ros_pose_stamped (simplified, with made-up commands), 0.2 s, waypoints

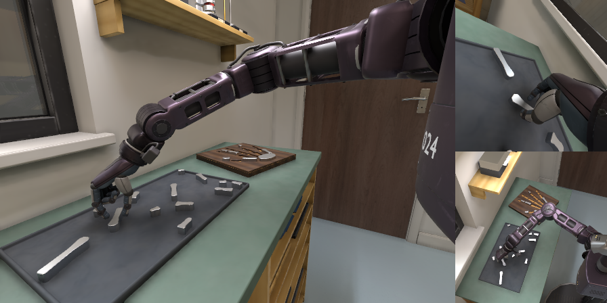R 574 -81 31, 0 0 -100, 79 62 0, 12, tips 13 22 105, 13 56 106, 5 36 62, -9 34 55, -18 33 50. Base. Camera 202 182 260, 40 -88 -26, -91 -40 -2
pose: {position: {x: 0.5739, y: -0.0808, z: 0.0314}, orientation: {x: -0.439, y: -0.899, z: -0.001, w: 0.002}}
gripper: {position: 0.0117}
thumb: {thumb_x: 0.0130, thumb_y: 0.0220, thumb_z: 0.1047}
index: {index_x: 0.0131, index_y: 0.0563, index_z: 0.1057}
middle: {middle_x: 0.0051, middle_y: 0.0363, middle_z: 0.0621}
ring: {ring_x: -0.0086, ring_y: 0.0338, ring_z: 0.0554}
little: {little_x: -0.0178, little_y: 0.0328, little_z: 0.0497}
base: {forward: 0.0000, left: 0.0000, turn_left: 0.000}

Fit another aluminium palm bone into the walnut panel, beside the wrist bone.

pose: {position: {x: 0.5746, y: -0.0807, z: 0.0237}, orientation: {x: -0.438, y: -0.899, z: -0.001, w: 0.002}}
gripper: {position: 0.0056}
thumb: {thumb_x: 0.0130, thumb_y: 0.0270, thumb_z: 0.1047}
index: {index_x: 0.0131, index_y: 0.0503, index_z: 0.1057}
middle: {middle_x: 0.0050, middle_y: 0.0364, middle_z: 0.0623}
ring: {ring_x: -0.0087, ring_y: 0.0340, ring_z: 0.0548}
little: {little_x: -0.0175, little_y: 0.0328, little_z: 0.0494}
base: {forward: 0.0001, left: 0.0001, turn_left: 0.000}
